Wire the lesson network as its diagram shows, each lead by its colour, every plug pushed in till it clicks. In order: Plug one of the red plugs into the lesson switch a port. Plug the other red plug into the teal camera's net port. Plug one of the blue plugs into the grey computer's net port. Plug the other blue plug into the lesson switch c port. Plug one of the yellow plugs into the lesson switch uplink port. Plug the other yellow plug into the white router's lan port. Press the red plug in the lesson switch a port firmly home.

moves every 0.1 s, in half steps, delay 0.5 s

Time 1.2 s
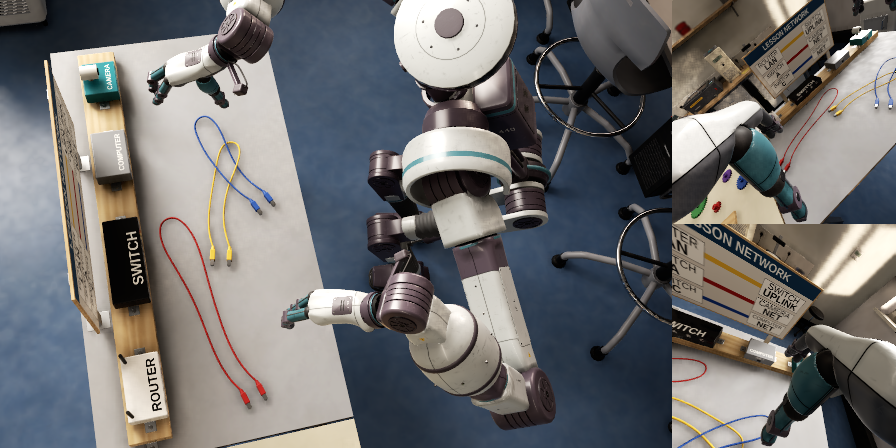C567 R460861464500600500400500503119t521486652i530630654m506630655e504829575 L536858344499600500600501496119t521514652i530370654m506370654e641879310

hold
R500496500 L500498500
R500488500e494514495 L500490500e490502497
R500478500e491518491 L502480501e481498497
R500472500e494510490 L500470500e482492496
R502462501e496498489 L500462500e482480496
R503454499e497492487 L500454500500500500500e480472495
R500444500e497482487 L500446500e476466495
R500444500e500478487 L500444500e476462495
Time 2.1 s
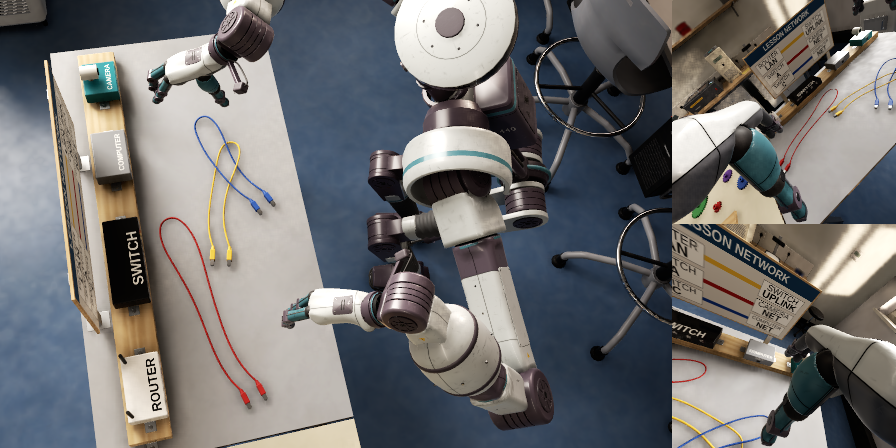C567 R461859464500600500400500503119t521486652i530630654m506630655e503830575 L536856344499600500600501496119t521514652i530370654m506370654e640879309

R500448500e501474489 L500446500e482462496
R500454500501500503500e502474492 L500454500500500500500e488462496
R500458500e501476494 L500460500e490466497
R501466498500500500500e501478494 L500466500e492472498
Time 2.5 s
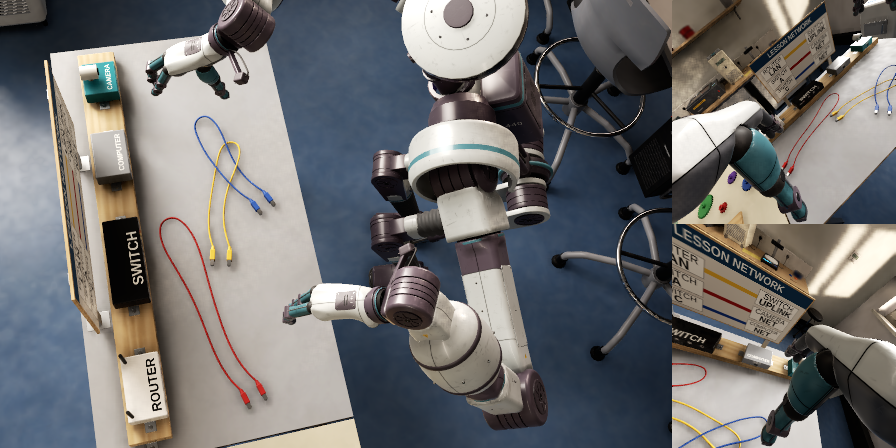C567 R461849464500600500400500503119t521486652i530630654m506630655e502830573 L536847344499600500600501497119t521514652i530370654m506370654e636875309

R500464500e503476495 L500464500e494472499
R500460500e503472495 L500460500e492466498
R500456500e504472493 L500458500e490466497
R500460500e504474493 L500458500e492466498
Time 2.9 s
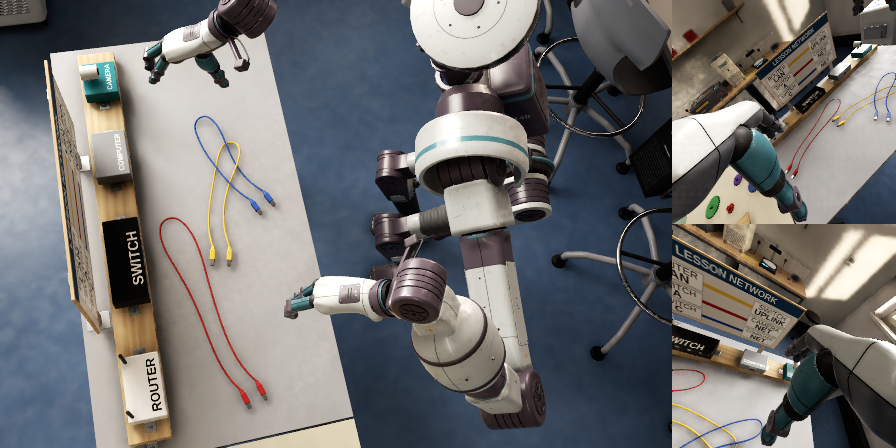C567 R461839464499600500400499503119t521486652i530630654m506630655e502825570 L536837344499600500600501496119t521514652i530370654m506370654e632867308

R500456500e504470493 L500456500499500502500e494464499
R500458500e504468496 L499458502e494464499
R500456500e505468494 L502458501e492464498
R500458500e505470494 L500458500e492464498
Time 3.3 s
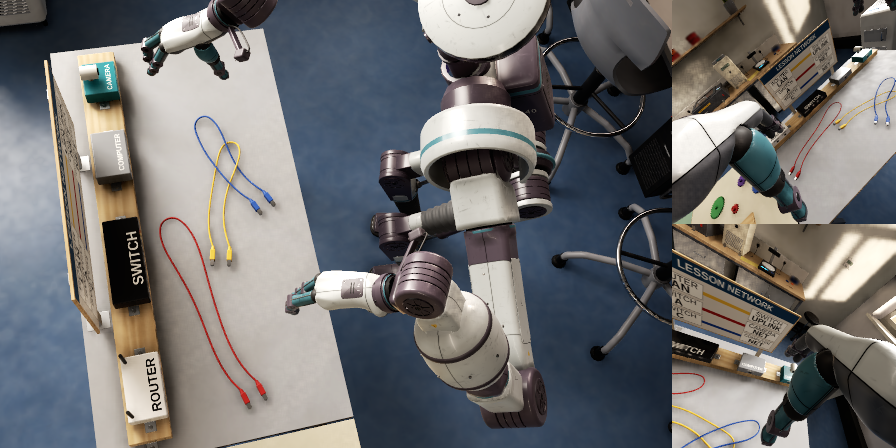C567 R461830464500600500400500503119t521486652i530630654m506630655e503820569 L536828344499600500600501497119t521514652i530370654m506370654e630860307

R500460500e507470495 L500460500e496464500
R500456500e507466495 L500456500e496460500
R502452501501500503500e510464494 L500452500e494458499
R502452501e510464494 L502452501e496458500
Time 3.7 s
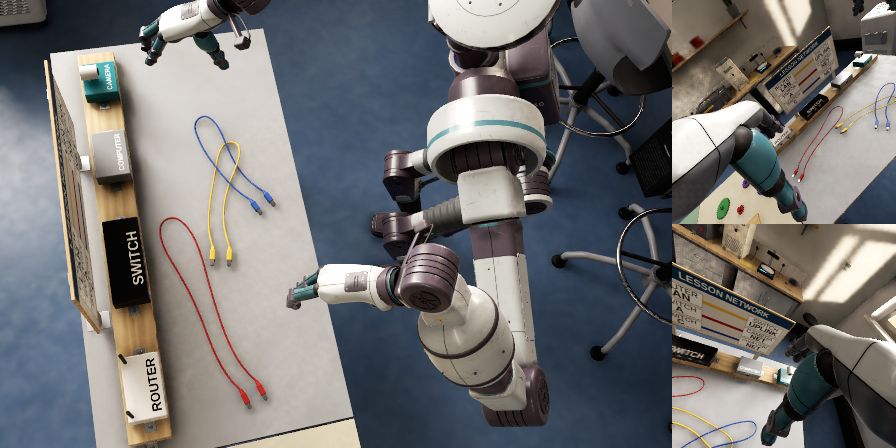C567 R461821464500600500400500503119t521486652i530630654m506630655e504813568 L536819344498600500600502497119t521514652i530370654m506370654e628853307

R502454501e513464493 L502454501e497458501
R501454498e513464493 L500456500e497458501
R498458499e515468492 L497458501e497460501
R498466499e517472493 L497464501e499464502
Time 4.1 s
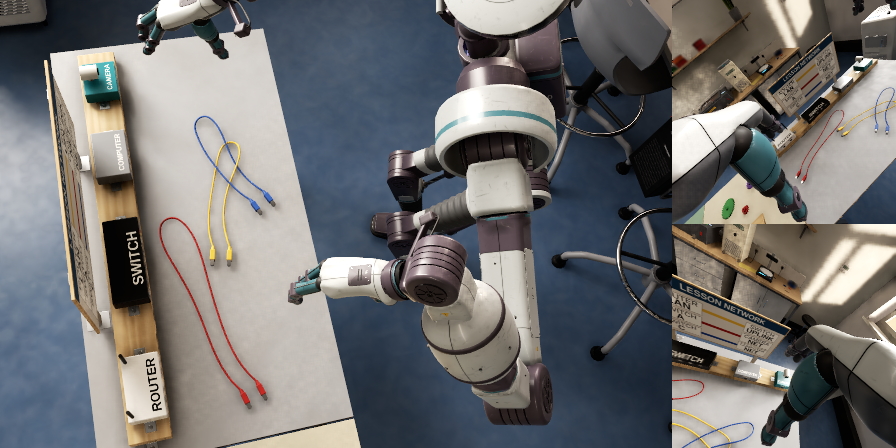C567 R461812464500600500400500503119t521486652i530630654m506630655e505806566 L536810344498600500600502497119t521514652i530370654m506370654e627845307

R498476499499500497500e519478494 L498470499e503468504
R498486499e515492492 L498482499e503478504
R497498501e507510490 L497492501501500498500e496492503
R497508501e500520491 L497500501e490502502
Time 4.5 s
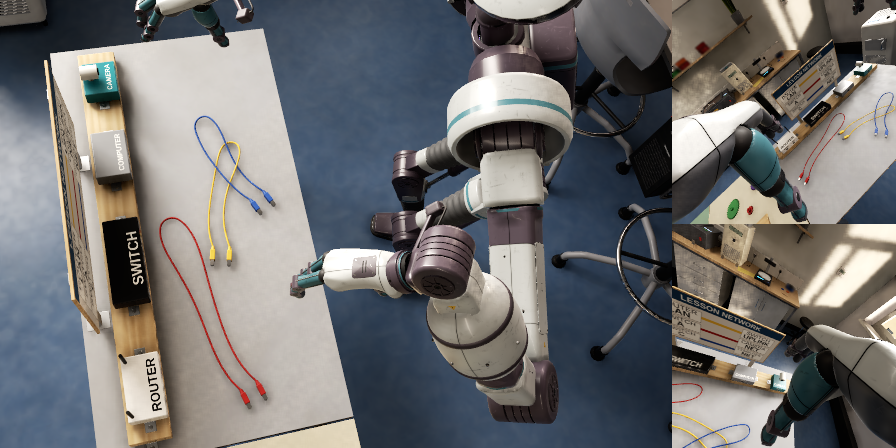C567 R461801464499600500400499503119t521486652i530630654m506630655e507799565 L536800344498600500600502497119t521514652i530370654m506370654e626836307

R497504501500500500500
hold
L502496501
hold
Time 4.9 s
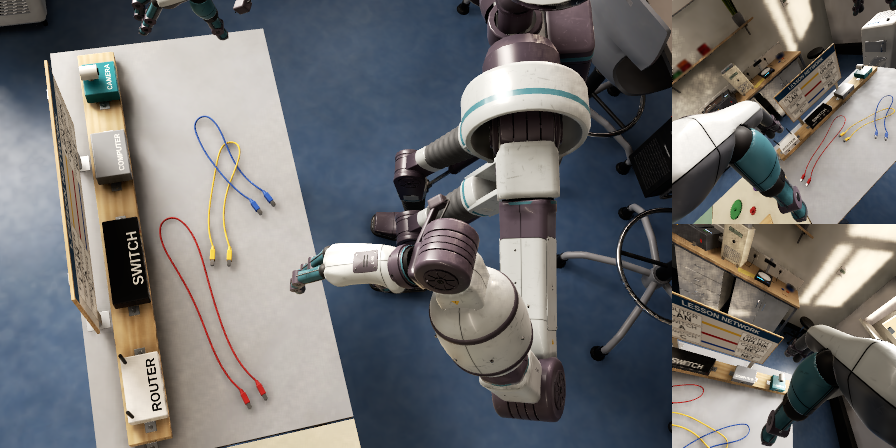C567 R461797464500600500400500503119t521486652i530630654m506630655e511794563 L536795344498600500600502497119t521514652i530370654m506370654e626829307

B500501501
B500505504
B499512509
B498519514
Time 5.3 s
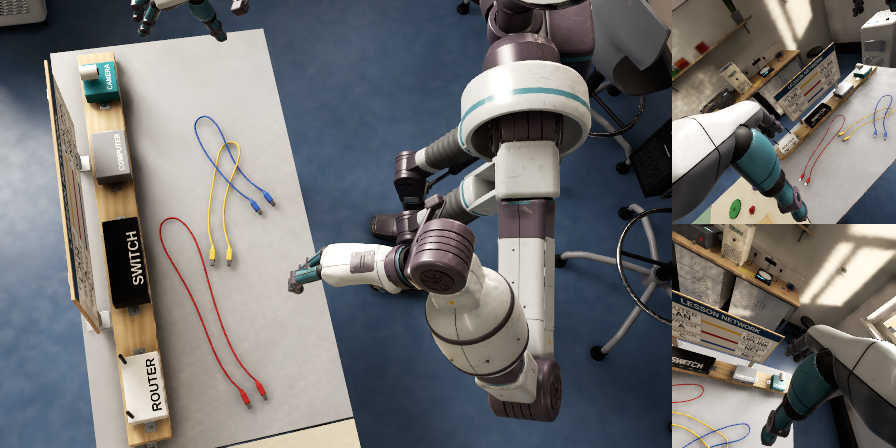C567 R460799464500600500400500503119t521486652i530630654m506630655e511797562 L535795344499600500600501497119t521514652i530370654m506370654e625829307

B497525518
B497530522
B497534524
B497535525
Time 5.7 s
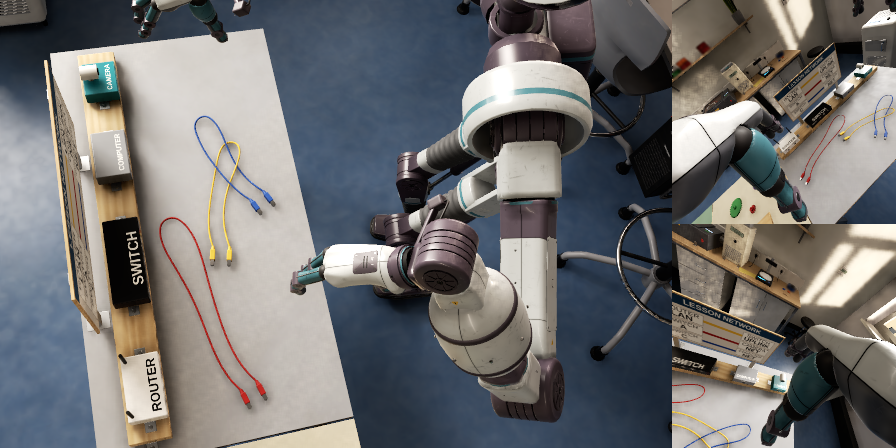C567 R460798462500600500400500503119t521486652i530630654m506630655e511797561 L537795343499600500600501498119t521514652i530370654m506370654e626829307

B497534525
B497531524
B497528521
B497523517
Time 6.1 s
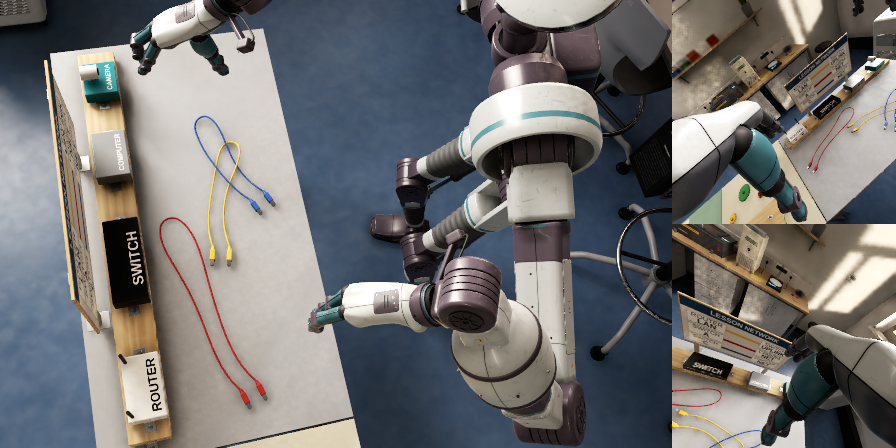C567 R463798440500600500400500497119t521486652i530630654m506630655e507797545 L545795326499600500600501503119t521514652i530370654m506370654e635829297

R500498504 B498518513
B499511508
hold
hold
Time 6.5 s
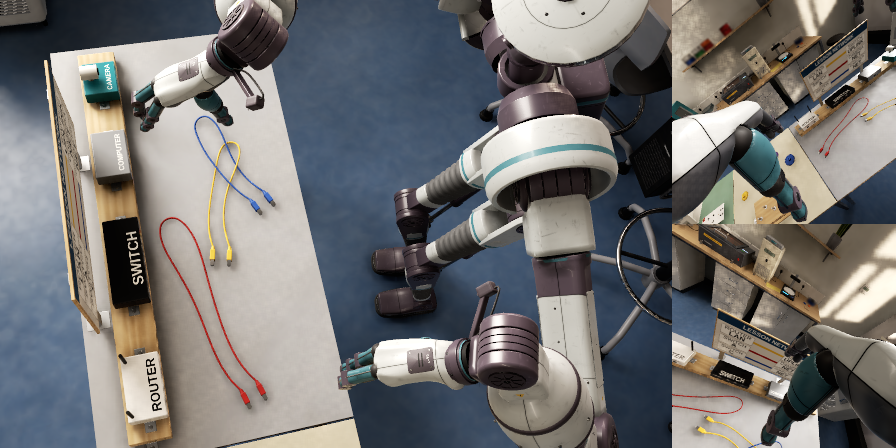C567 R466798414500600500401500490119t521486652i530630654m506630655e503797521 L557795305499600500599501510119t521514652i530370654m506370654e649829283

hold
hold
hold
hold
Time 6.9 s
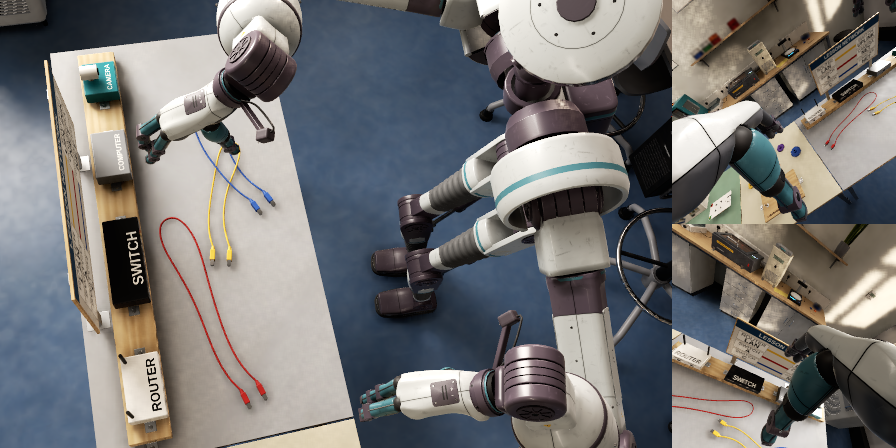C567 R469798401500600500401500486119t521486652i530630654m506630655e502797508 L564795296499600501599501514119t521514652i530370654m506370654e657829275

hold
hold
hold
hold
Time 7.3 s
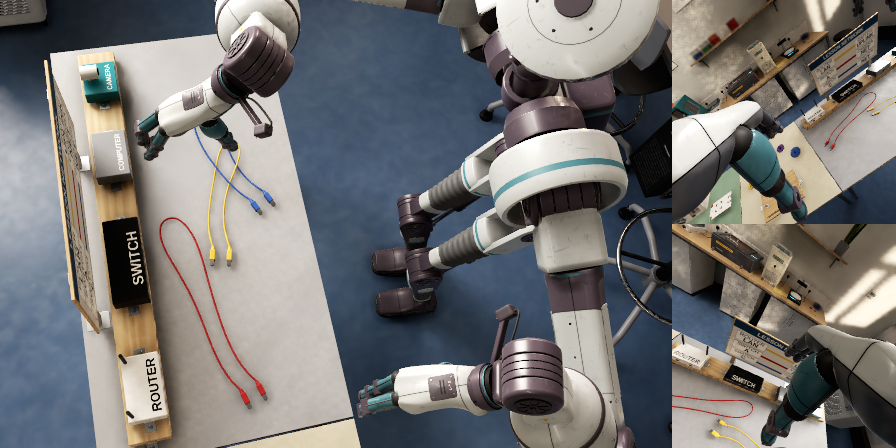C567 R469798403500600500401500486119t521486652i530630654m506630655e502797508 L563795297499600500599501514119t521514652i530370654m506370654e657829276

Ri498500500m500488500
R501500498i495500500m500458491
Ri493500499m501433464
Ri494500499m503440445
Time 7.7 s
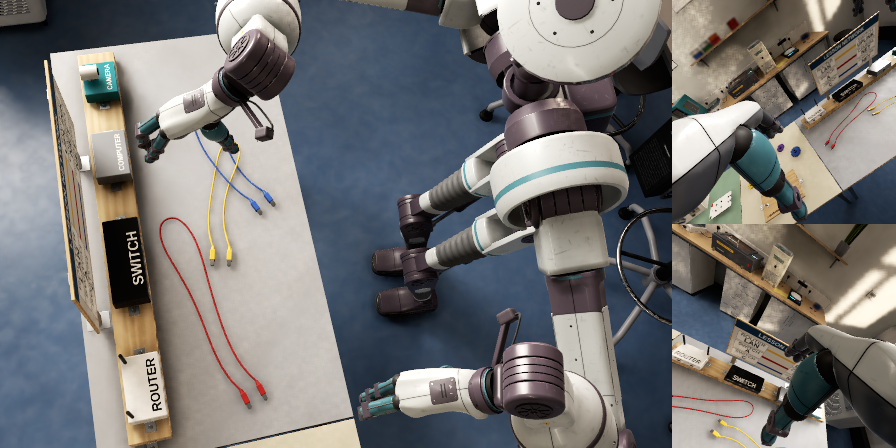C567 R469798402500600500401500486119t521486652i530630654m506630655e502797508 L563795297499600500599501514119t521514652i530370654m506370654e657829275

Rm501468454
Rm500491477
Rm501497491
Rm501499494
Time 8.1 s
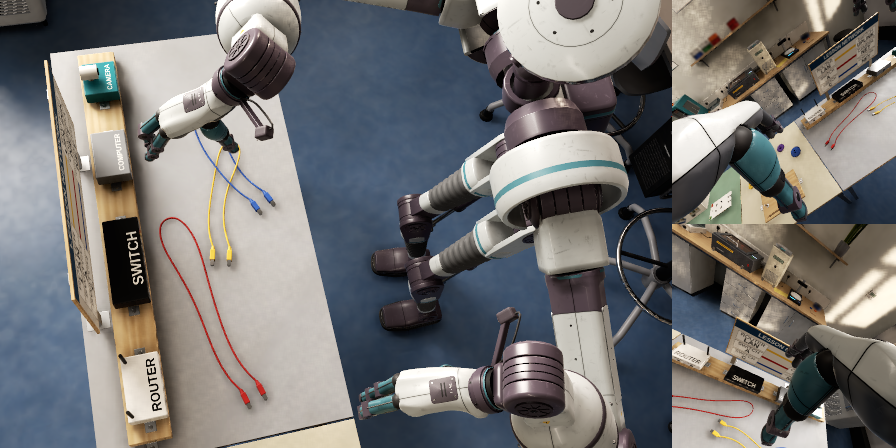C567 R469798402500600500401500486109t521486652i527629653m506601650e502797508 L563795297499600500599501514119t521514652i530370654m506370654e657829275

Ri500498501m501500495
R504514496496500500500t500503501i499489502e502500514
R513538488487498500500t500507502i499486502e505498536
R521564481477498497500t500510501i500485501e509510554
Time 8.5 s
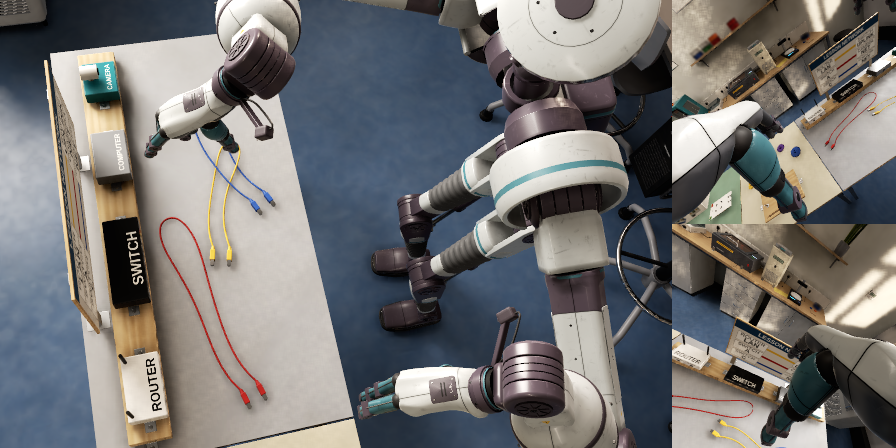C567 R469798402500600500401500486086t521486652i522629653m508555598e502797508 L563795297499600500599501514119t521514652i530370654m506370654e657829275

R526582475470496496500t500511501i500489500e513550551
R530598466466494496500t500510500i500489500e515590541
R532612458464494496500t500510500i500489500e518614531
R531614451468496497500t500510500i500489500e522614520
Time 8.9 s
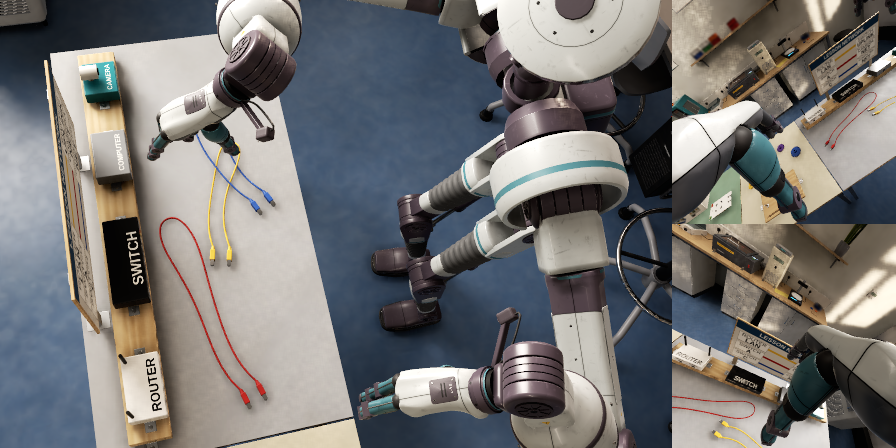C567 R470800401500600498401500486081t522487652i521622654m509554593e502797508 L563795297499600500599501514119t521514652i530370654m506370654e657829275

R529612445472496497500t500510500i500489500e524606505
R529610438477494497500t500509500i501489500e525596495
R526612435481494497500t500509500i501489500e524590483
R520606432486494497500t500509500i501489500e523580471
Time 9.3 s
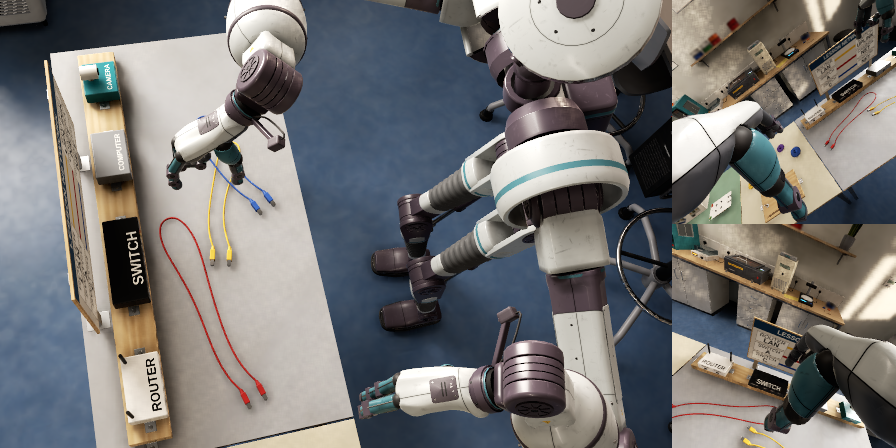C567 R476818394502597477401498483059t522501654i521606655m509554593e505806518 L563795297499600500599501514119t521514652i530370654m506370654e658829276

R519606427489494499500t500510500i501489500e521574462
R516604423492494498500t500510500i501495500e519566453
R515604420496494498500t500511500i501495500e517560444
R513600419498494499500t500511500i500497500e516552436
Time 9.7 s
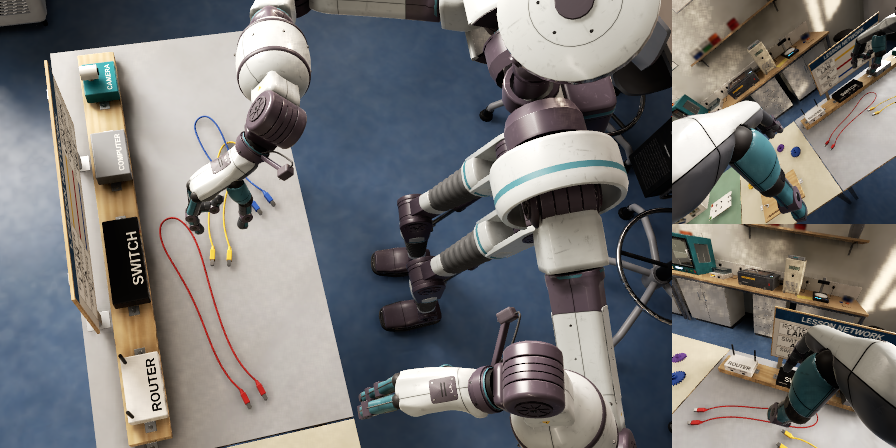C567 R482841381506591460402497480041t522513654i522593655m509554593e509828519 L563795297499600500599501514119t521514652i530370654m506370654e657829275

R512598417500494500500t500511500e517544430
R511598414504494500500t500509498i501490498m500500499e516538423
R511596411506494501500t500501499i500499500m499500500e515532416
R508594412506494501500t500501500i500502500m500500501e517528412
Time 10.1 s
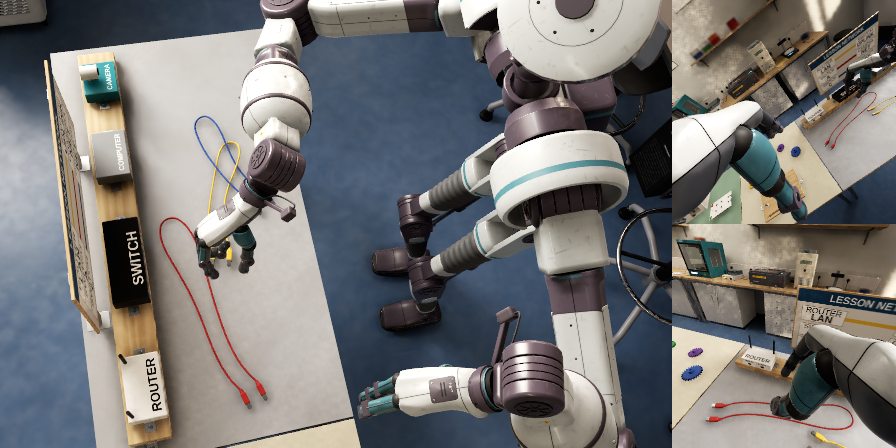C567 R486863366510589455403498476024t522524654i523582655m509554593e513843511 L563795297499600500599501514119t521514652i530370654m506370654e657829275

R507590414506494501500m500500501e518522411
R506580420508496502500e520516416 L500500500
R507570432508496502500t500501500e520512423
R504556446e517508439
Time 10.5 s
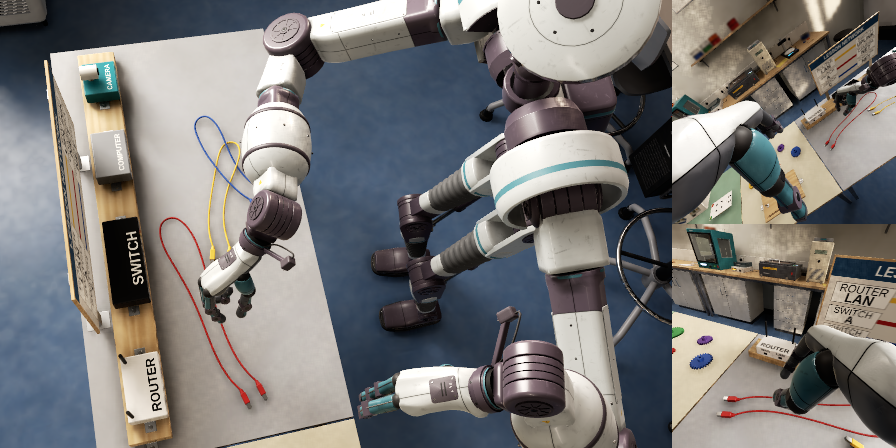C567 R489884348513589457404499471008t522537653i524575654m509554592e516852496 L563795297499600500599501514119t521514652i530370654m506370654e657829275

R502542461504498502500e514506453
R501528476
hold
hold
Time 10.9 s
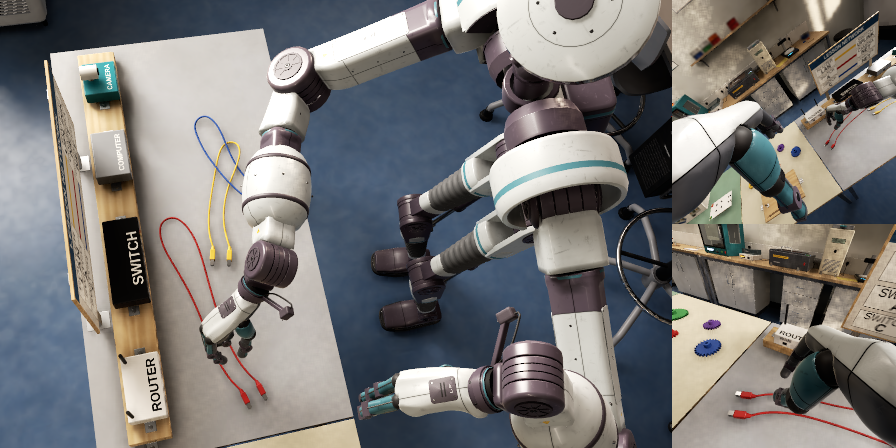C567 R491903331515592463406502466010t522536653i524579655m509554593e520856478 L563795297499600500599501514119t521514652i530370654m506370654e657829275

R500498500500500500500
hold
hold
R503504495
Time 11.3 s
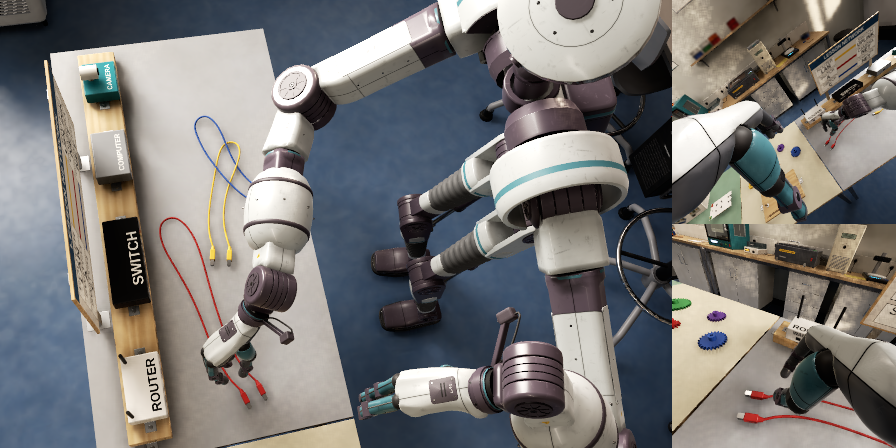C567 R492910324515593465406502465010t522537653i524579655m509554593e523858468 L563795297499600500599501514119t521514652i530370654m506370654e657829275

R508512488e496492489
R514520480e494482481
R517526475e499486475
R519534476e509502473
R518538478502502501500e515514474
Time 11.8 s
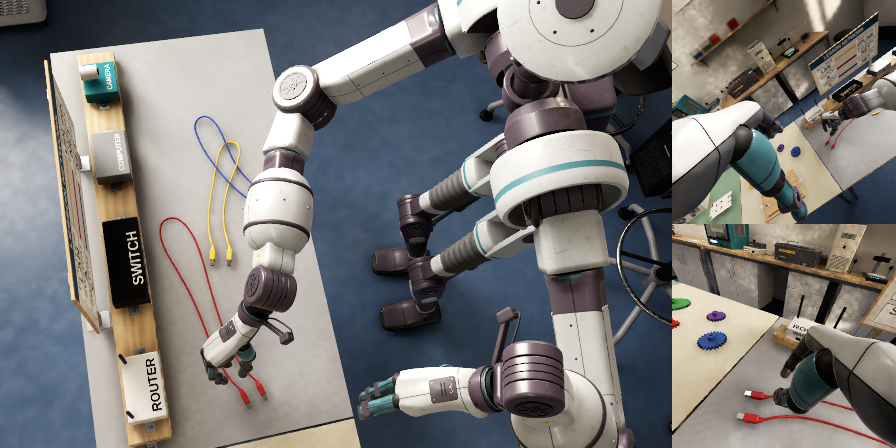C567 R491910324515593465406502465010t522537653i524579655m509554593e523858467 L563795297499600500599501514119t521514652i530370654m506370654e657829275

R513536482e516514477
R510532489500500500500
R504526497
R503520499
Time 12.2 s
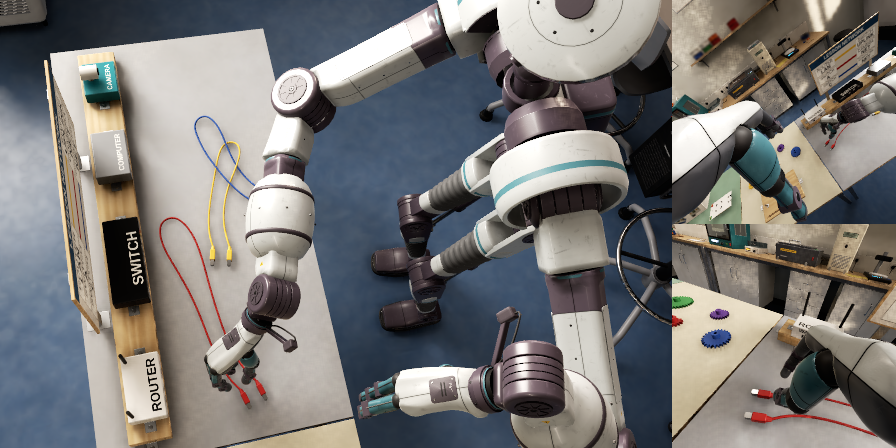C567 R494914320515593465406502465010t522537653i524579655m509554593e523856464 L563795297499600500599501514119t521514652i530370654m506370654e657829275

R498510499
R500508500
hold
hold
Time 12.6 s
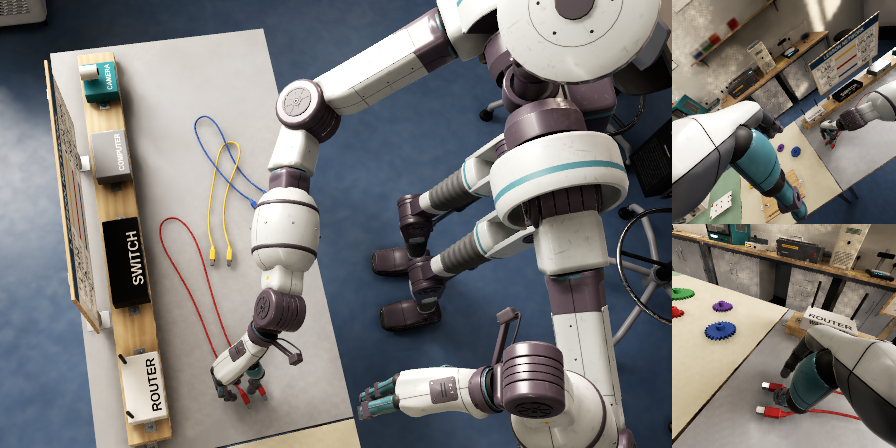C567 R497922316515593466406502465010t522537653i524579655m509554593e526858459 L563795297499600500599501514119t521514652i530370654m506370654e657829275

Rt499500500
Rt499504500i500497500
Rt499505500i500496500
hold
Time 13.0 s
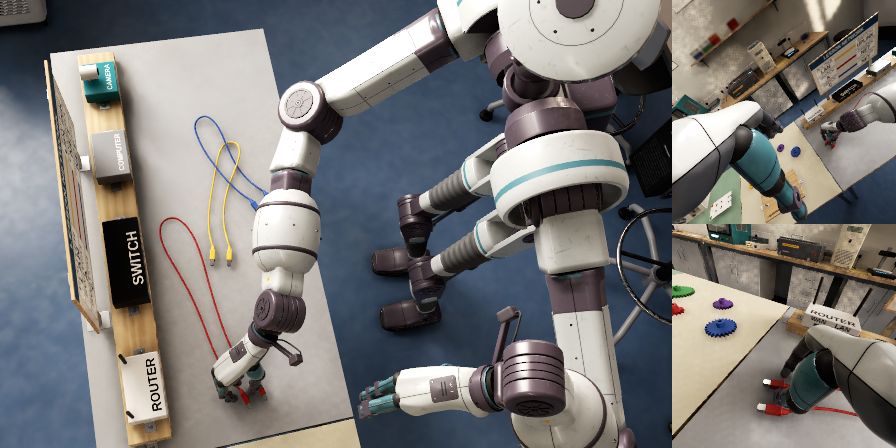C567 R497924316515593466406502465010t522537653i524579655m509554593e527859459 L563795297499600500599501514119t521514652i530370654m506370654e657829275

Rt500506500i501496500
Rt500506499i501496500
Rt500507499i501496500
Rt500507499i500496500
Ri500496500
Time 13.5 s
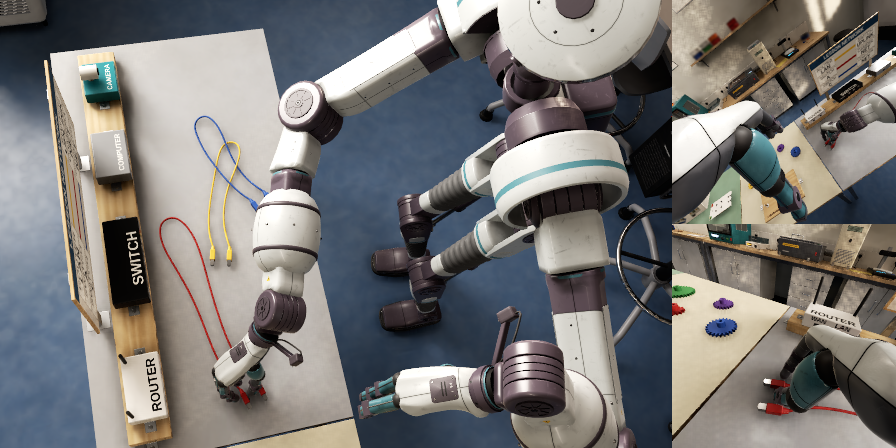C567 R497923316515593466406502465008t522538654i524577655m509554593e527859459 L563795297499600500599501514119t521514652i530370654m506370654e657829275

Rt500504499i500498499
Rt500510497i501493497m500500497
Rt500515495i502488495m500499496
Rt500517494i502487495
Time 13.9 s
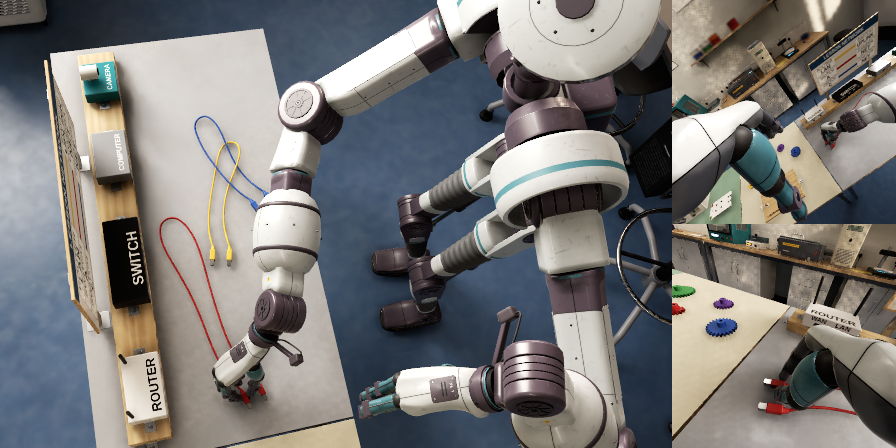C567 R497923316515593466406503465002t522541654i525572655m509554593e527859459 L563795297499600500599501514119t521514652i530370654m506370654e657829275

R496502500t500516495i502487496m500500496
R496496500m500500496
R498486499m500500496
R500474500t501509497i502490497m500500496
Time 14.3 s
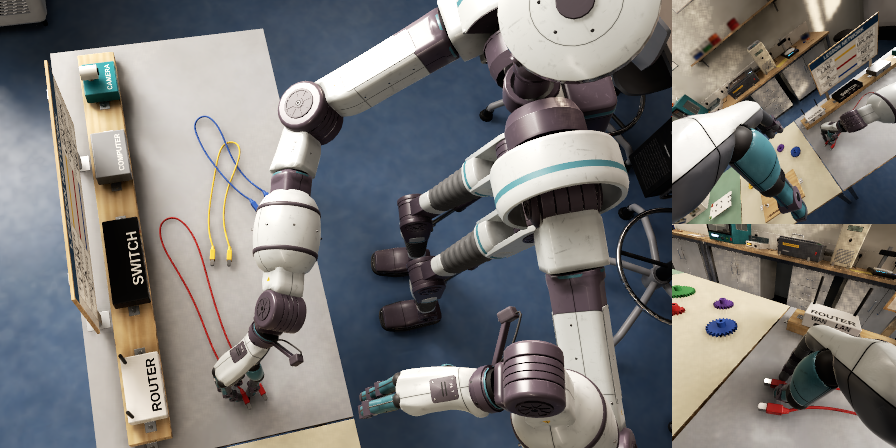C567 R497923316515593466406503465000t522542654i524571654m509554592e527859459 L563795297499600500599501514119t521514652i530370654m506370654e657829275

R500466500t501505499i501494498m500500496
R502464501m500500496e487480503
R502474501m500500496
R500488500m500501497
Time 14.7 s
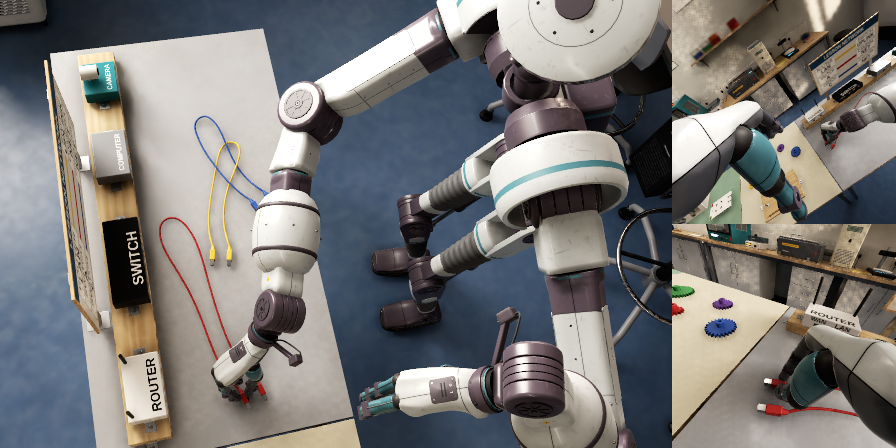C567 R497923316515593466406502465000t522544653i524571655m509554587e527859459 L563795297499600500599501514119t521514652i530370654m506370654e657829275

hold
hold
R499496502
R496482509498504495500
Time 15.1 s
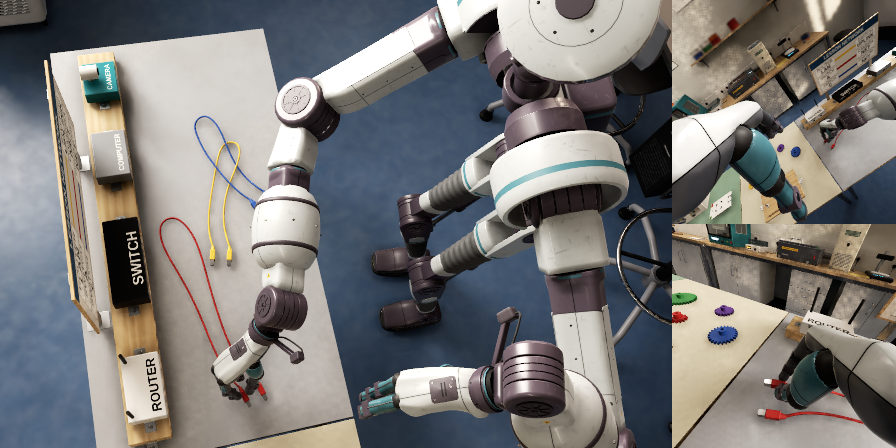C567 R497916316514593466406502465000t522543653i524571655m509554582e525857460 L563795297499600500599501514119t521514652i530370654m506370654e657829275

R488470521495510488500
R479470538491520478500e481490542
R470480556487526469500e475486559
R463488566485532463500t501508498m500501499e483500570
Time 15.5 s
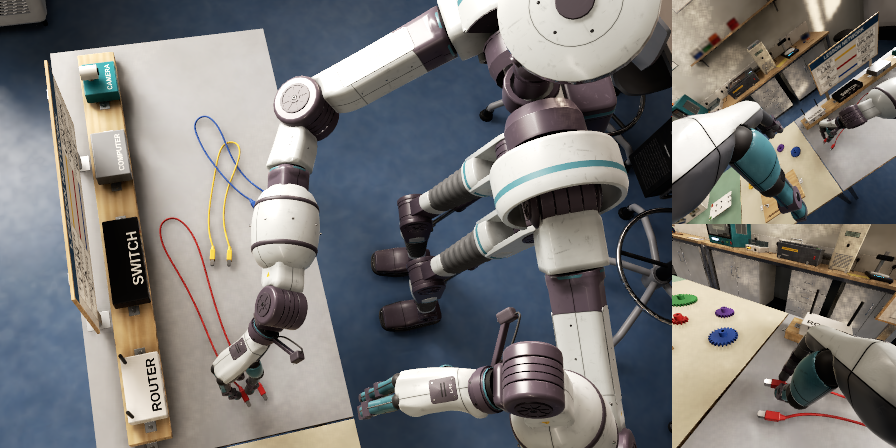C567 R497915316515593466406502465000t522543653i524571655m509555580e524856460 L563795297499600500599501514119t521514652i530370654m506370654e657829275

R460492572482534460500t501509497i501492497e497520574
R462496573481534457500t501511497i501490497e505532574
R462496573481536457500t501512496i502489496e511532572
R463502573483536458500t501510497i502490497
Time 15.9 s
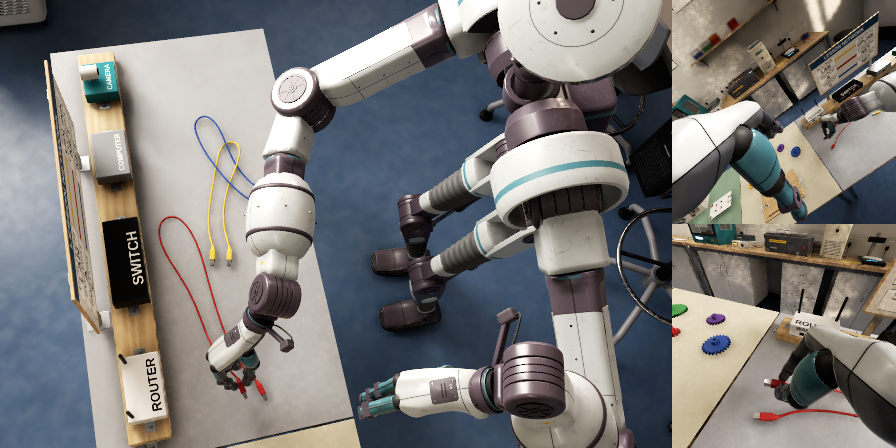C567 R494910322521589459404511475000t522543653i524571655m509555580e522855465 L563795297499600500599501514119t521514652i530370654m506370654e658829275

R463500573482534460500t501508497i501492497
R463502573482534460500t501507498i501493498
R464504572483536458500
R465504570483536458500t501506498i501494498
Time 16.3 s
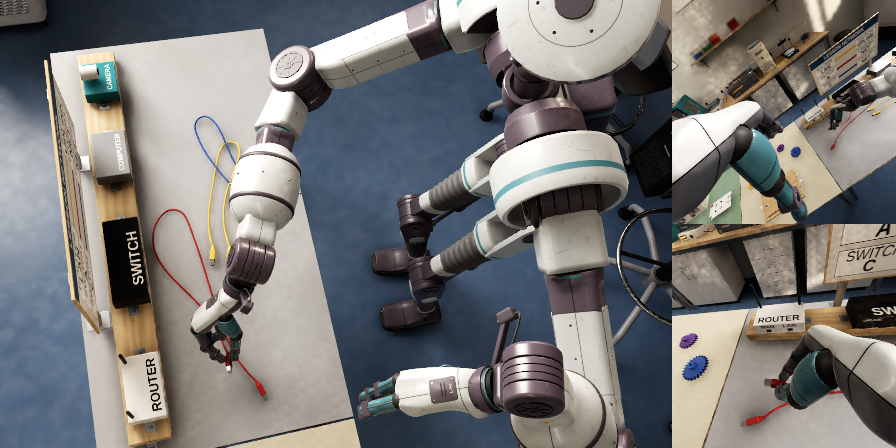C567 R487907336533574441407537496000t522544653i524571655m509556579e521858480 L563795297499600500599501514119t521514652i530370654m506370654e657829275

R465506570482534460500
R466508573480534459500t501507498i501493498
R466508573480536459500
R469508572482536460500t501507499i501494499
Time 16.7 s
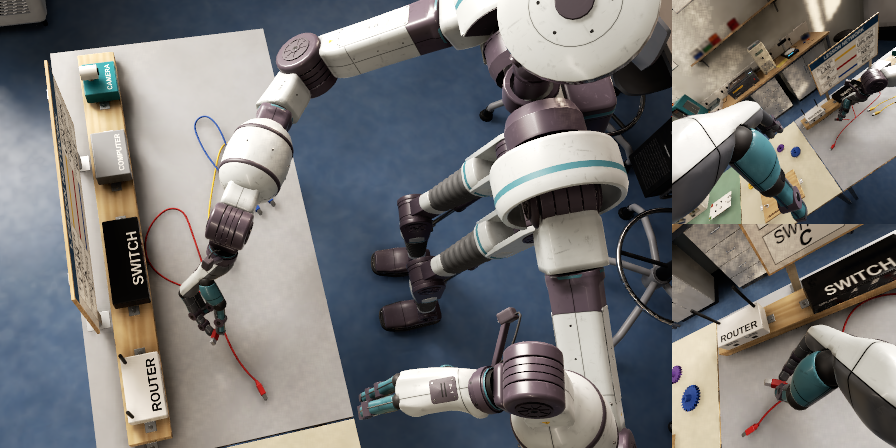C567 R479907351534555424424564512000t522544653i524571655m509556579e525866494 L563795297499600500599501514119t521514652i530370654m506370654e657829275

R470508570482534460500t501508498i501492498
R468510569482534460500t500506499i501494498
R467512566482536460500
R465514565482536460500t500508498i501492497
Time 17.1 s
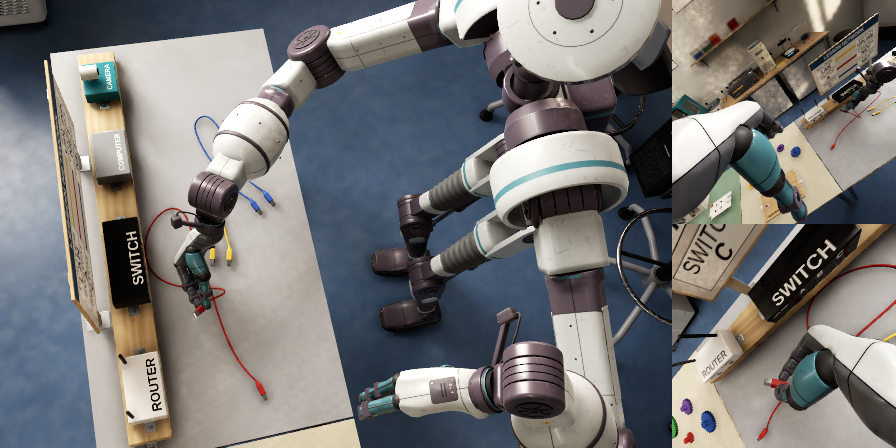C567 R471907365526534410451585518000t522543653i524571655m509556579e531873505 L563795297499600500599501514119t521514652i530370654m506370654e657829275

R464518563482532460500t501510497i501491497
R461524552485528468500t501511496i502489496
R459530538488522474500t501513496i502488496e510508503
R464532518492514485500t501514496i502486495e498502490
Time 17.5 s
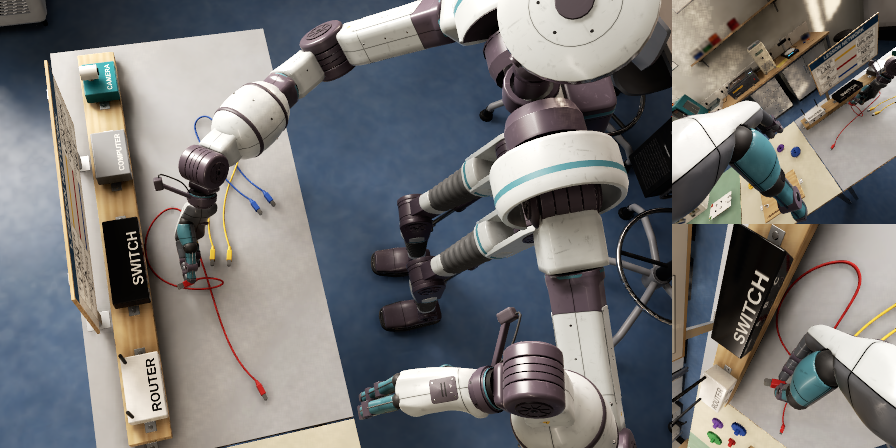C567 R465908378511518402479596516000t522543653i524571655m509556579e539879514 L563795297499600500599501514119t521514652i530370654m506370654e657829275

R470526503
R484518496
R495508497t501510497i501491497
Rt501506498i501494498
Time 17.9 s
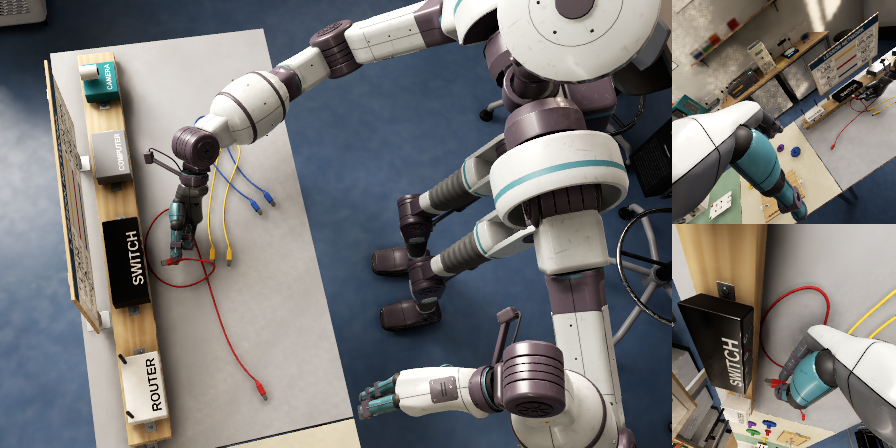C567 R455912392488505401511599504000t522544653i524571654m509556579e545883519 L563795297499600500599501514119t521514652i530370654m506370654e657829275

Rt500507498
R500500500503500499500
R496498496504498500500
R490496493507498504500
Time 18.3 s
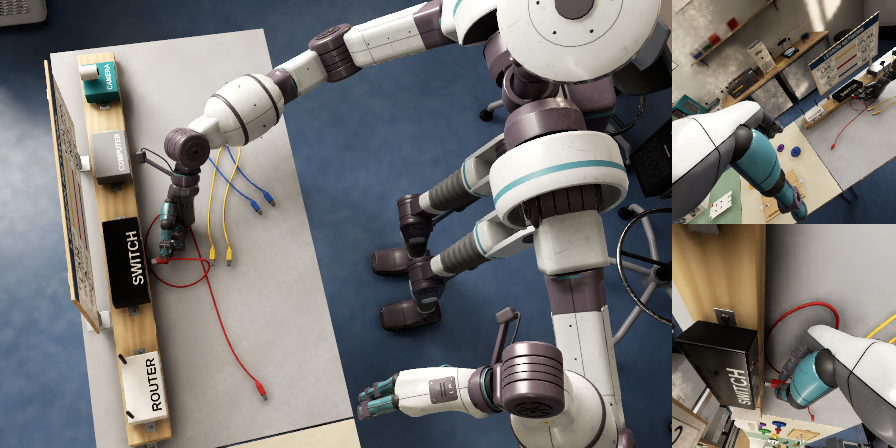C567 R450916393484503401516599500000t522544653i524571654m509556579e545883517 L563795297499600500599501514119t521514652i530370654m506370654e657829275

R487496494505498503500
R488498496
R490500497
R492502498
